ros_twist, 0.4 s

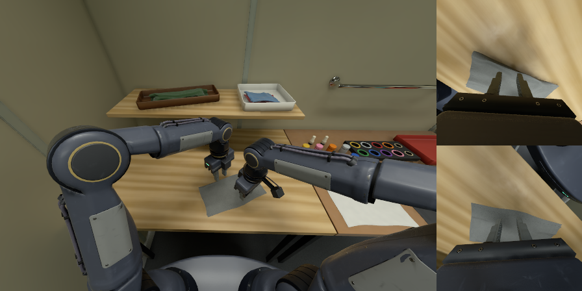R 338 -106 51, 4 3 -100, -67 75 -1, 32. L 419 -10 54, -5 -4 -100, 67 -75 -1, 32. Base. Head 0 42. Camera 56 0 549, 74 0 -67, 0 -100 0

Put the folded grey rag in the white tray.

right_twist: {linear: {x: -0.014, y: 0.044, z: -0.015}, angular: {x: 0.03, y: -0.02, z: -0.57}}
right_gripper: {position: 0.032}
left_twist: {linear: {x: 0.030, y: -0.046, z: -0.016}, angular: {x: -0.03, y: 0.03, z: -0.58}}
left_gripper: {position: 0.032}
cmd_vel: {linear: {x: 0.000, y: 0.000}, angular: {z: 0.000}}
head: {pan: 0.00, tilt: 0.00}
